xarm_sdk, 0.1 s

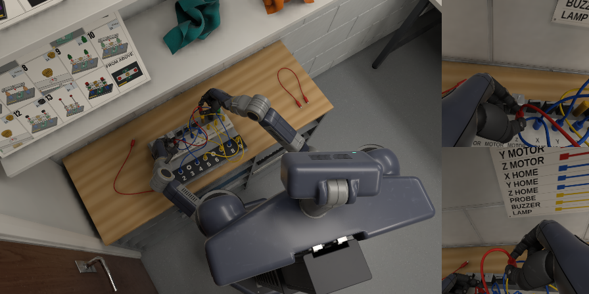R 501 152 260, -2 72 -70, 100 3 0, 2, tips 15 35 124, 16 58 125, 7 45 63, -10 43 56, -22 42 51. L 470 285 85, 34 -59 -73, -85 -53 3, 1, tips 16 -35 124, 16 -58 125, 7 -45 63, -10 -43 56, -22 -42 51. Base. Camera -40 253 1444, 31 -10 -95, -29 -96 1
right.set_servo_cartesian([501.0, 152.4, 259.6, 179.7, -45.8, 92.0])
right.set_gripper_position(16)
right.move_thumb(14.8, 34.8, 123.8)
right.move_index(15.8, 57.9, 125.3)
right.move_middle(6.9, 45.4, 62.5)
right.move_ring(-10.0, 43.4, 55.6)
right.move_little(-21.9, 41.9, 50.6)
left.set_servo_cartesian([470.4, 285.3, 85.2, 177.7, -43.1, -56.4])
left.set_gripper_position(13)
left.move_thumb(15.7, -34.9, 124.0)
left.move_index(15.8, -58.1, 125.4)
left.move_middle(6.7, -44.7, 62.6)
left.move_ring(-10.1, -43.4, 55.5)
left.move_little(-22.1, -42.2, 50.6)
base.move(0.0, 0.0, 0.0)

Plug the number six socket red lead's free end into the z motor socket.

right.set_servo_cartesian([501.0, 152.4, 259.5, 179.8, -45.8, 92.0])
right.set_gripper_position(3)
right.move_thumb(17.0, 50.4, 118.3)
right.move_index(18.4, 42.3, 119.3)
right.move_middle(6.8, 45.0, 62.8)
right.move_ring(-10.2, 43.7, 55.4)
right.move_little(-21.5, 41.9, 50.6)
left.set_servo_cartesian([470.9, 284.4, 81.2, 179.6, -42.6, -57.7])
left.set_gripper_position(1)
left.move_thumb(17.8, -51.7, 118.1)
left.move_index(18.4, -42.0, 119.4)
left.move_middle(6.6, -44.3, 63.4)
left.move_ring(-10.4, -42.8, 55.6)
left.move_little(-21.7, -42.1, 50.6)
base.move(0.0, -0.1, 0.0)
